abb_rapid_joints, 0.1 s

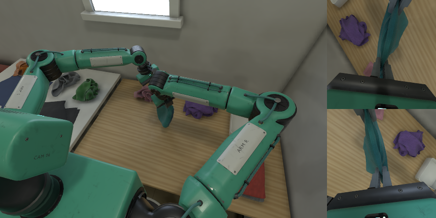R joints 98 33 -97 113 76 -84 38, 571 -101 242, 32 -4 -95, 65 -72 25, 7. L joints 99 20 -101 81 108 -66 -76, 664 -10 242, 3 -33 -94, -72 64 -25, 8. Torso joints 626. Base. Camera 50 -264 871, 60 22 -77, 28 -96 -5
T_ROB_R: MoveAbsJ [98.3,33.0,-97.3,113.3,76.2,-84.0,38.0], vmax, fine, tool0;
T_ROB_R: g_MoveTo 7.0;
T_ROB_L: MoveAbsJ [99.0,19.6,-101.5,80.8,108.1,-65.7,-75.7], vmax, fine, tool0;
T_ROB_L: g_MoveTo 7.6;
Set_torso [626.2];
Set_base [0.0,0.0,0.0];

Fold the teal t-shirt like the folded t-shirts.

T_ROB_R: MoveAbsJ [98.3,33.0,-97.3,113.3,76.2,-84.0,37.9], vmax, fine, tool0;
T_ROB_R: g_MoveTo 5.7;
T_ROB_L: MoveAbsJ [99.1,19.6,-101.5,80.9,108.1,-65.7,-75.7], vmax, fine, tool0;
T_ROB_L: g_MoveTo 5.2;
